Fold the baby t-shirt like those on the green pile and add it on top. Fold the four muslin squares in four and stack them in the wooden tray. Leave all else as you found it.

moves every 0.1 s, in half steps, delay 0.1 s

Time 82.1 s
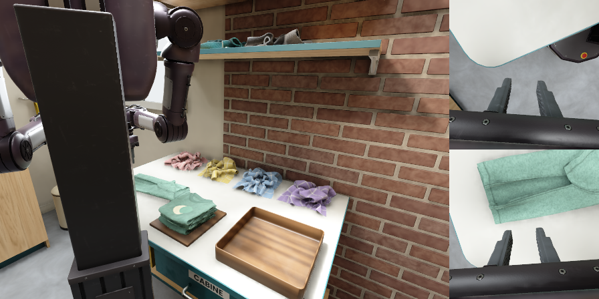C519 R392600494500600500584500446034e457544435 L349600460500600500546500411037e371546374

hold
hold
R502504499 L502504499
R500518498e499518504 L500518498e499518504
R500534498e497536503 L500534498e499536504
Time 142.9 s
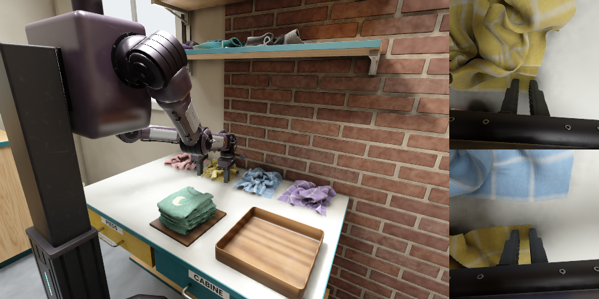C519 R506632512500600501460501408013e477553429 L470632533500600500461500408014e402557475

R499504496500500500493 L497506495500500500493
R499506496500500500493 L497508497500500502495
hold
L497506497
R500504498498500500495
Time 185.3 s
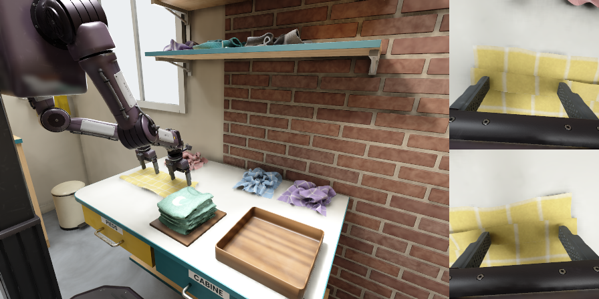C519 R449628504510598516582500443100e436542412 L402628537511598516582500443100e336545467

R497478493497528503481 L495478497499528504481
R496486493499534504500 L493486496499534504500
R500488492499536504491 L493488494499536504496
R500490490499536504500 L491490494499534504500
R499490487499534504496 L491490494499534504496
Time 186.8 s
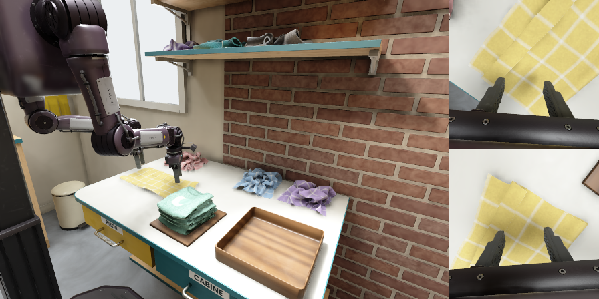C519 R448619491506600504500504400056e422546404 L391619531507600503500503400056e324546467

R496498464499534504500 L469496485499534504500
R496498462499534504496 L467498482499534504496
R497498458499534504500 L465498482499534504500
R497498458499536504496 L463498481499534504496
R498498456499536504500 L461498481499534504500
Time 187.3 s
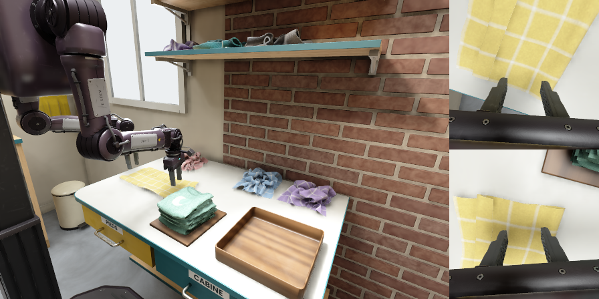C519 R448619481503600501467502406044e416547397 L382619526504600501467502406044e319547464

R498498456499534504500 L461500481499534504500
R496498462499526504500 L467500484499528504500
R497500470500520502500 L475500486499520504500
L487498493500510502500
R501500496500504500497 L497498497500504500497
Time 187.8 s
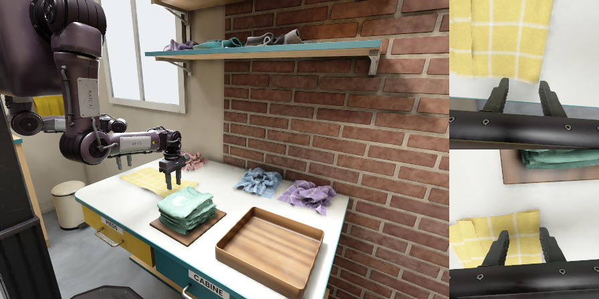C519 R447619471500600500444500417044e410546391 L373619522500600499444500417044e313546461

R502498499
L500500498
hold
hold
hold
hold
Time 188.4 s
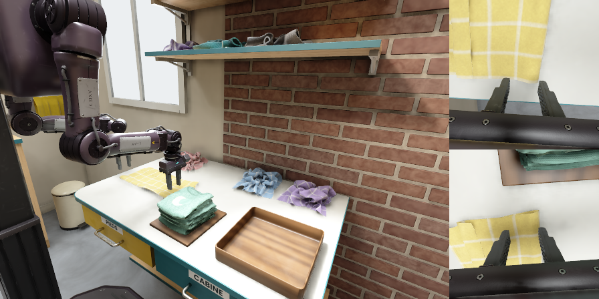C519 R447619471500600500443500418041e410546391 L373619522500600499443500418041e313546461

R498512500 L500512498
R500526500 L500526498
R500538500e498502518 L500536500502498500500
R500544500e499502522 L502544500
R498540500500498500500e502502519 L502540500
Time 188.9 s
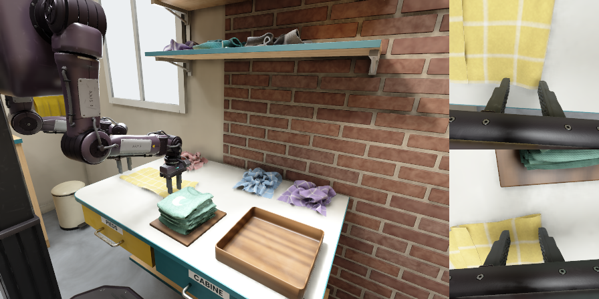C519 R448626472500600500443500418041e409547392 L373626522500600500444500417041e311546464

R498530500 L500528500
R500514500500500500500 L500514498
R500502498
L499498498
hold
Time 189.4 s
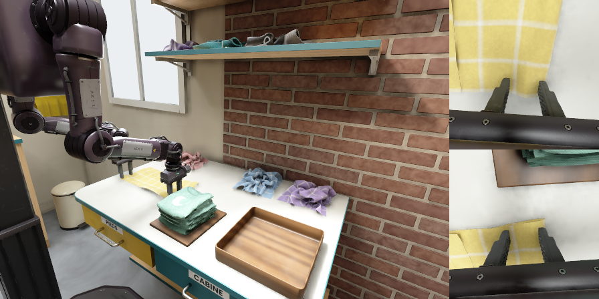C519 R448631472500600500444500417041e410547395 L374631522500600500444500417041e311546468

R499500498
R499502498 L500502498
R499504498 L500504498
R500506498 L499504498
R500506498 L499504498
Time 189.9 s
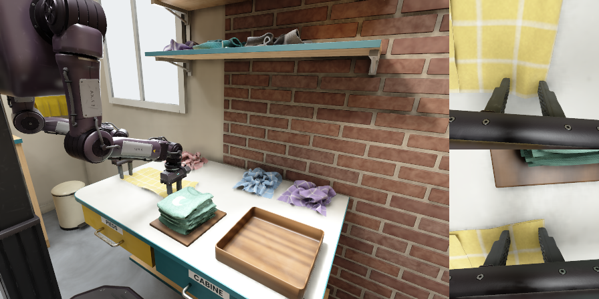C519 R447632472500600500444500417041e410547395 L374632522500600500444500417041e311546468

R499506498 L499506498
R499506498500500500496 L499508498500500500496
hold
hold
hold
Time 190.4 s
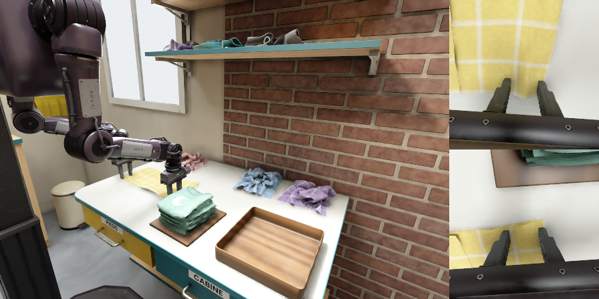C519 R448632472500600500444500417040e410547396 L374632522500600500444501417038e311546469

hold
L499506498
R499506498498500500496 L499506498500500500496
hold
R499506496500500502496 L499504498500500500495
hold
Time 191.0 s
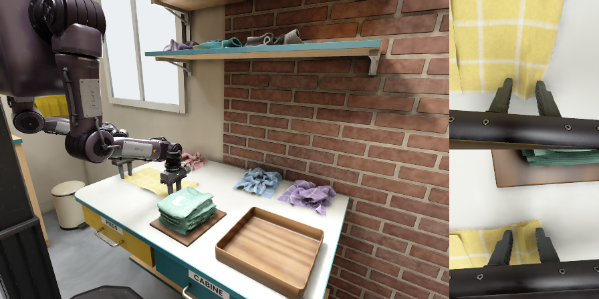C519 R448632472501600500444500417033e410547396 L374632523500600501444501417034e311546469

R497504495500500500495 L499506498500500500496
hold
R499506496500500500496 L499506498500500500495
hold
R499506498498500501495 L499506498500500500495
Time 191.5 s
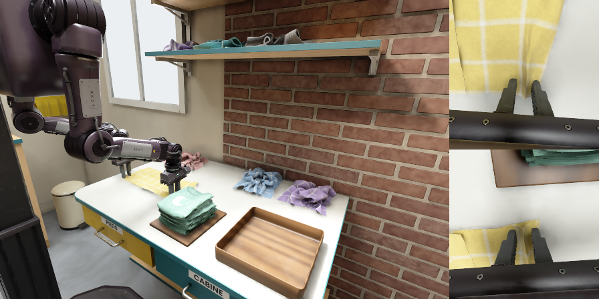C519 R448632472501600500444501417022e410547395 L374632523500600501444501417021e311546469

hold
R500506498500500500495 L499506498498500500496
hold
R499506498500498500494 L500506498500500500493
R499504498500498500494 L500506498500500500493
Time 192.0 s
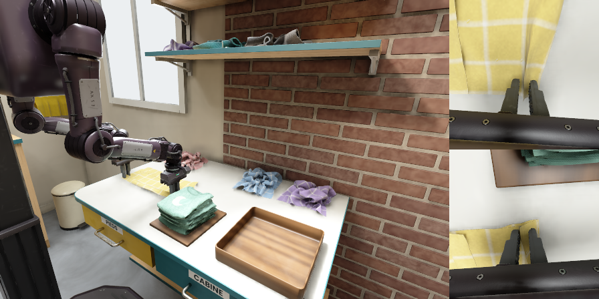C519 R448632472500600500443500418013e410547396 L374632522500600500444500417013e311546468

R499504498500500500495
L498506500500500500495
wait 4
R500506498
hold
R499504498
hold
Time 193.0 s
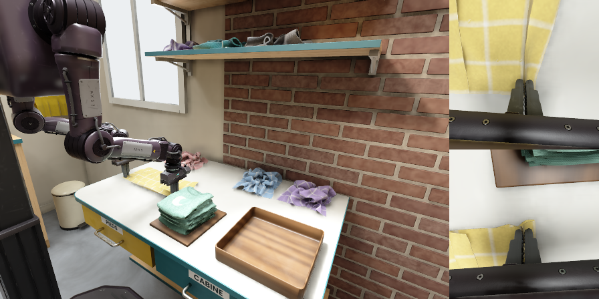C519 R447632472500600500444500417002e410547395 L374632522500600500444500417002e311546469

hold
R502490500502500499500 L500490500502500499500
R503472503507500496500 L503472505507500496500
R506452508510500494500 L506454510510500492500
R510440510512500493500 L508440510512500491500
R511438515514500491500 L511438515514500491500
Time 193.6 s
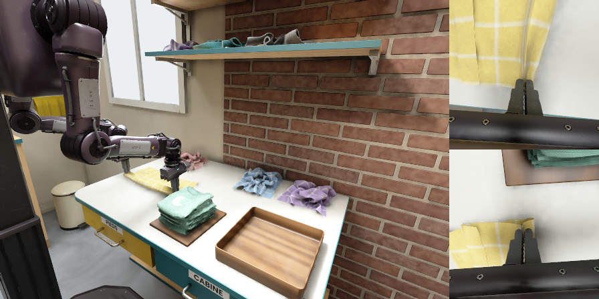C519 R449623474505600507444509418002e409546390 L375623525505600507444509418002e306545466

R514442520514500491500 L514440520514500491500
R519446525512500491500 L519444525512500491500
R523446532512500493500 L523446532512500493500
R525446534512500493500 L525448534512500493500
R525448534512500491500 L525448534512500493500
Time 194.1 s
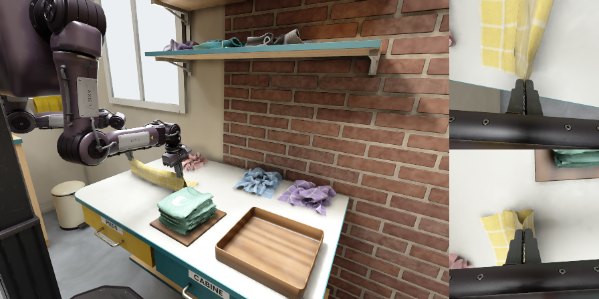C519 R454609481512598518445522419002e410546388 L380609532512597519445522419002e304545466

R522446530512500491500 L521446532512500491500
R520444527512500493500 L518442527512500491500
R516442526512500493500 L517440524512500491500
R517442522512500493500 L517442524512500493500
R514452518510500492500 L514452520510500494500
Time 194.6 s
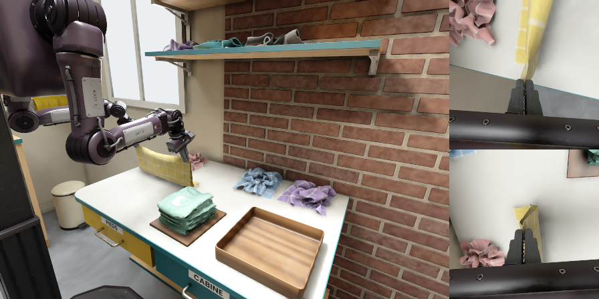C519 R460592490520593530447536423002e415546390 L386592541521593530448537423002e305545469

R509464512508500494500 L509464512507500496500
R503480505 L503480503505500497500
hold
R499498498 L499500498
hold
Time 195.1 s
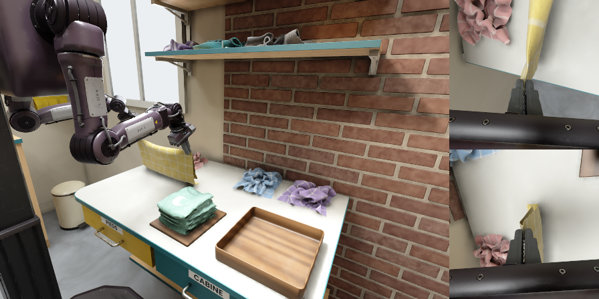C519 R461587492523592533449540424002e417546390 L387587543523591534449541425002e305545470

hold
hold
R500500498
R500500498 L500498498
hold
L500500498
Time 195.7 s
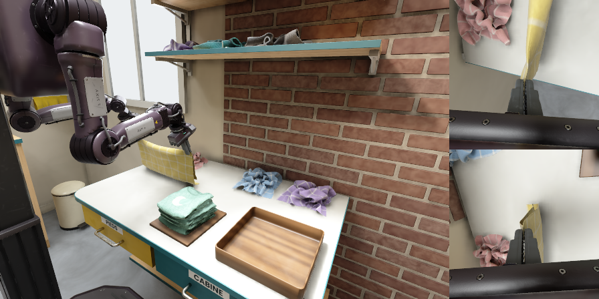C519 R462587492523592533448540424002e417546390 L388587543523591534448541425002e305545470

hold
hold
hold
R493506488 L491504486498500500500
R483514476498500501500 L484512474496500501500
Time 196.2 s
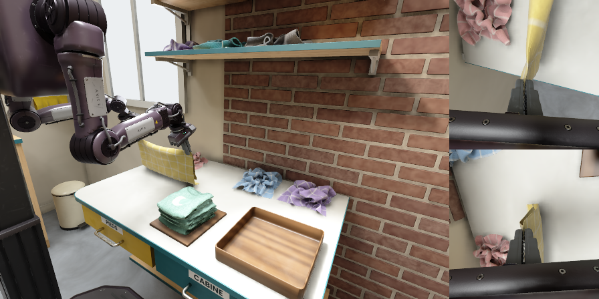C519 R462587492523592533448540424002e417546390 L388587543523591534448541424002e305545470

R476522464495500503500e480498479 L476522464495500503500
R469530456495502505500 L471528458495500505500
R467534457495502505500 L469532456495500505500
R471536458493500504500 L471536458493500504500
R475538459493500504500 L472540461493500504500
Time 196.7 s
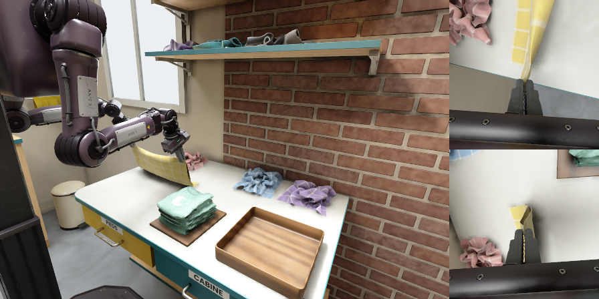C519 R455594483520594529447535423002e412545382 L381594533520594529447535423002e299544465

R474540461493500504500 L472540461493500504500
R474542461493500504500 L474542461493500504500e479492485
R474544461493500504500 L474544461493500504500e482492490
R476546464495500505500 L476544464495500505500e481492495
R475546466493500504500 L475546466492500506500e486494497
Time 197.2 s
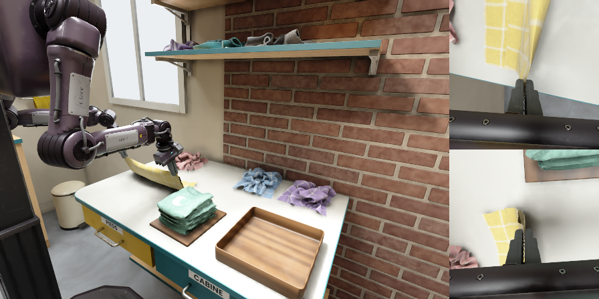C519 R448606472516596522445527421002e408543376 L374606523516596522446527420002e292541461

R475548466490500506500 L475550466490500506500e497498493
R477550466488500507500 L477550466488500507500
R479552468488500509500 L479550466488500509500
R482552471488500509500 L482550471488500509500
R487548478485500511500 L487548478486500509500
